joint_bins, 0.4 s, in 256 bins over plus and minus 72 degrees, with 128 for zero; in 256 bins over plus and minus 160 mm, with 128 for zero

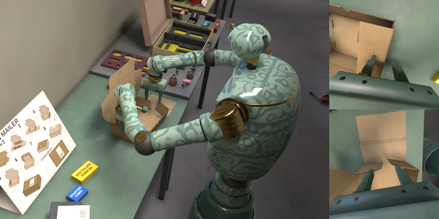R joints 68 29 -71 85 102 -112 -9, 517 -164 888, 0 -1 -100, -99 -12 0, 60. L joints 63 23 -62 82 100 -110 85, 522 101 899, 0 -18 -98, 0 98 -18, 46. Torso joints 350. Base. Camera -122 1382 2115, 27 -74 -61, -90 -42 11

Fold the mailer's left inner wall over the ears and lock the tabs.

126 127 128 125 125 130 125 93 128 128 128 127 128 128 127 107 128 128 128 128
